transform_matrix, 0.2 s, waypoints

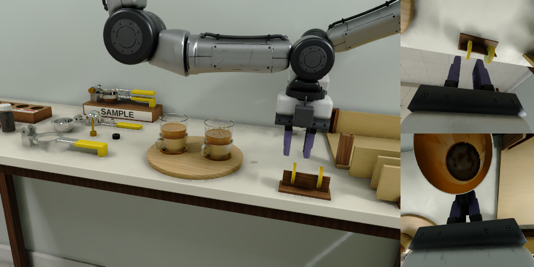R 328 -189 102, 33 2 -94, 6 -100 0, 10. L 40 -170 94, 0 1 -100, 1 -100 -1, 26. Base. Camera -586 -129 331, 91 22 -34, 25 -97 4
right matrix: 0.942 0.063 0.331 0.328 0.058 -0.998 0.025 -0.189 0.331 -0.004 -0.943 0.102; gripper: 0.010
left matrix: 1.000 0.007 -0.003 0.040 0.007 -1.000 0.005 -0.170 -0.003 -0.005 -1.000 0.094; gripper: 0.026
base: 0.000 0.000 0.000

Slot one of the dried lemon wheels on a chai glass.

right matrix: 0.941 0.061 0.333 0.328 0.055 -0.998 0.026 -0.187 0.334 -0.006 -0.943 0.084; gripper: 0.000
left matrix: 1.000 -0.006 0.001 0.040 -0.006 -1.000 -0.003 -0.169 0.001 0.003 -1.000 0.094
